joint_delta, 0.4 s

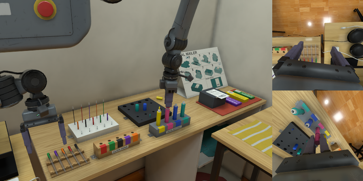R joints 3 105 -74 114 -18 -8 28, 131 -555 149, 0 0 -100, -93 36 0, 19. L joints -25 21 -68 127 -10 -101 76, -11 -13 170, -24 -6 -97, 4 100 -7, 94. Torso joints 584. Base. Camera -661 -22 624, 83 -38 -40, -41 -91 2

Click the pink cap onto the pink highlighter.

R498485500489501496497482 B500500500
